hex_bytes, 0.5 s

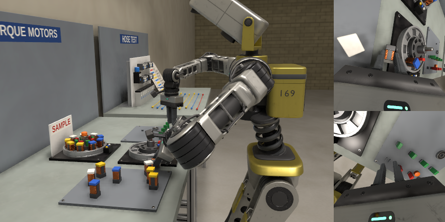R 17 335 1358, 0 100 0, -60 0 80, 21. L -48 401 1044, -47 71 53, 19 -50 85, 25. Base. Camera 422, 0 21 98, 100 2 0

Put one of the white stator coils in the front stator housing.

800800800800800800CF989D84B7518007F17F6FFF800800800
